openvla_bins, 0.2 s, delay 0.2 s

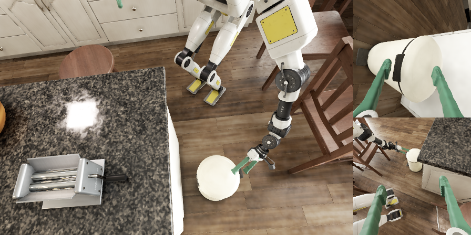R -166 -483 783, 44 82 37, -83 53 -17, 124. L 364 305 1113, -48 74 47, -80 -14 -59, 97. Camera 1566, -11 -43 -90

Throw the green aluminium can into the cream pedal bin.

128 128 128 128 128 128 255 121 116 101 131 132 127 234
